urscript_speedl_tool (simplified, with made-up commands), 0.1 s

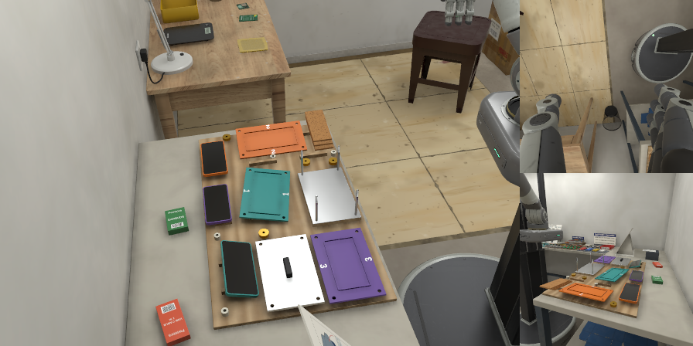R 566 720 1624, 0 100 0, -2 0 -100, 152, tips 0 -92 176, 30 90 178, 0 90 178, -30 90 178. Base. Camera 966, -4 65 76, 100 7 0

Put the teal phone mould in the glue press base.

speedl(in_tool([0.000, 0.000, 0.000, 0.00, 0.00, 0.00]), a=5)
rq_move(0)
set_thumb([0.000, 0.000, 0.000])
set_index([0.000, 0.000, 0.000])
set_middle([0.000, 0.000, 0.000])
set_ring([0.000, 0.000, 0.000])
set_base([0.029, 0.000, 0.00])
